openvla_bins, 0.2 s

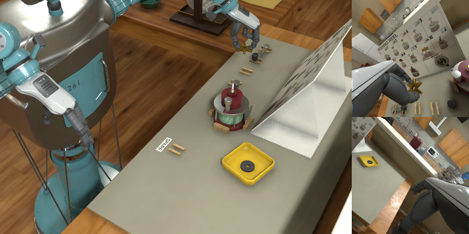R -228 28 902, 3 73 68, 83 36 -42, 96, tips 15 -12 123, 21 106 124, 4 106 125. L 214 -219 1339, 3 73 68, -99 -6 11, 13, tips 15 -27 124, 15 -65 125, 7 -45 63. Base. Camera 944, -3 -73 -68

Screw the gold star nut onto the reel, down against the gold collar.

128 128 128 128 128 128 255 128 128 128 128 128 128 128 128 128 116 153 100 128 104 106 0 128 128 128 128 128 128 128 128 128 128 128 128
